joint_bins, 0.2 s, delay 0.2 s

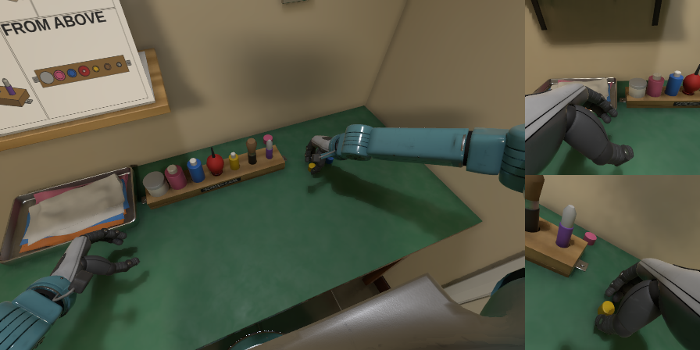R joints 59 58 -84 89 33 -37 75, 537 -334 783, 3 17 -98, 98 -21 0, 34, tips 15 23 124, 21 71 126, 4 71 125. L joints 1 50 -31 132 6 -52 95, 408 179 862, 23 -57 -79, -93 -38 0, 52, tips 15 -14 124, 21 -81 126, 4 -80 125. Torso joints 318. Base. Head -20 53. Camera 134 -26 1365, 57 -21 -80, -34 -94 0

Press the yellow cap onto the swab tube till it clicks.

128 128 128 128 128 128 128 89 128 128 128 128 128 128 128 128 128 128 128 128 128 128 128 128 138 128 128 128 128 128 128 128 128 128 128 128 128 128 128 128
